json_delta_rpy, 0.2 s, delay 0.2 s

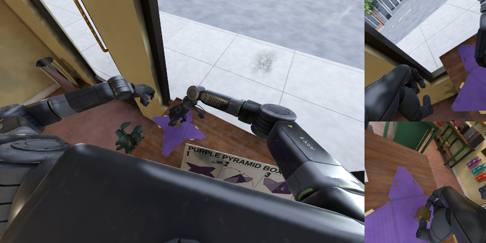R 361 125 45, 0 0 -100, -61 80 0, 14, tips 18 26 107, 18 65 109, 7 46 62, -10 43 56, -22 42 51. L 419 302 118, 0 0 -100, -98 19 0, 8, tips 17 -30 106, 18 -63 108, 6 -44 74, -10 -40 66, -22 -39 60. Base. Head 15 61. Camera 55 19 663, 46 12 -88, 25 -97 0

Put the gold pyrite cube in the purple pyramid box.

{"right": {"position": {"x": 0.4, "y": 0.0, "z": -5.7}, "grip": 0.00}}
